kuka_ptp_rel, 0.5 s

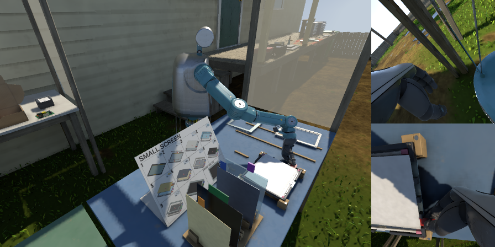R joints 49 55 -44 55 28 -79 -85, 437 -702 885, -9 -96 -25, 3 25 -97, 0, tips 15 37 124, 21 50 126, 6 52 125. L joints -32 33 -37 81 -89 -22 118, 90 256 563, 0 0 -100, -98 21 0, 40, tips 15 -19 125, 21 -75 125, 4 -75 126. Torso joints 329. Base. Camera -123 -1368 1552, 4 86 -50, 100 -7 -4

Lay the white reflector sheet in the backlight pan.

R: PTP_REL {A1 0.26, A2 -0.30, A3 -0.05, A4 -0.68, A5 -0.10, A6 0.25, A7 -0.27}
R: GRIP(12.7)
R: SET_thumb({thumb_x -0.8, thumb_y -3.4, thumb_z 1.0})
R: SET_index({index_x -0.3, index_y 6.3, index_z 0.5})
R: SET_middle({middle_x -2.4, middle_y 9.8, middle_z -0.4})
L: PTP_REL {A1 -0.04, A2 -0.08, A3 0.16, A4 0.14, A5 0.46, A6 0.13, A7 -0.59}
L: GRIP(40.8)
